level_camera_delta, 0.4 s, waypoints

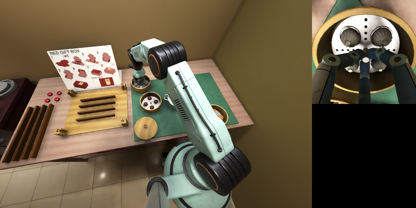R -123 647 558, 0 100 0, 93 0 36, 9, tips 0 -8 146, 11 8 147, -12 9 147. Base. Camera 705, 0 87 49, 100 0 0

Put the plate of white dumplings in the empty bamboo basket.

R500488499500500500510t500495500i505502500m495502500 B500500500
